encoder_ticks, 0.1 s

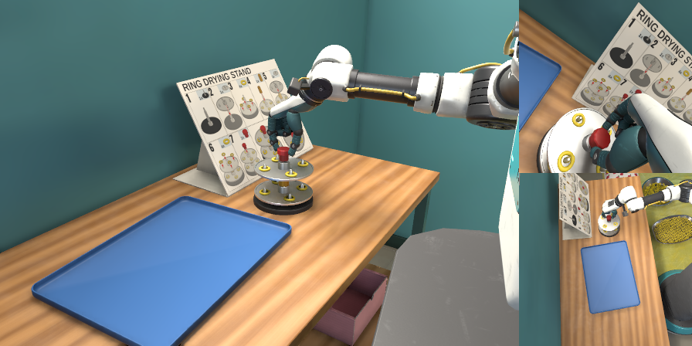R joints 4 65 94 51 -59 25, 470 -562 137, 1 0 -100, 95 -31 1, 17, tips 17 25 124, 14 70 125, 7 45 69, -10 41 62, -22 41 55. Torso joints 356. Base. Camera 137 380 502, 36 -85 -39, -92 -39 0
2091,2787,3114,2624,1381,2334,17,17,25,124,14,70,125,7,45,69,-10,41,62,-22,41,55,356,0,0,2048

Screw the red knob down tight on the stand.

2091,2786,3113,2624,1380,2334,20,8,24,124,23,71,125,6,45,69,-10,42,61,-21,41,55,356,0,0,2048
